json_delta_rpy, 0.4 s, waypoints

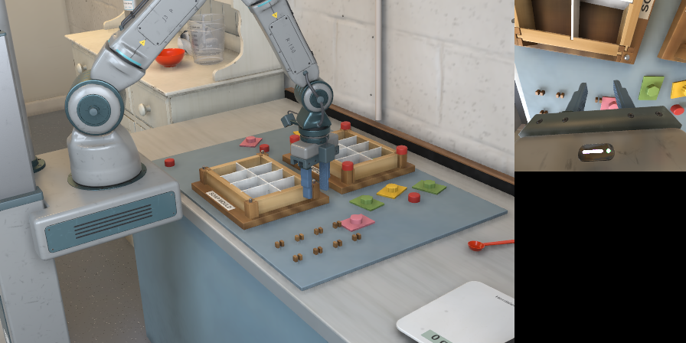R 481 -164 78, 0 0 -100, 97 23 0, 46. Base. Camera -344 -1343 742, 46 80 -39, 85 -52 -5

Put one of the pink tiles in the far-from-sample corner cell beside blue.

{"arm": {"position": {"x": 48.9, "y": -82.8, "z": -19.4}, "rotation": {"roll": 0.0, "pitch": 0.0, "yaw": 6.3}}}
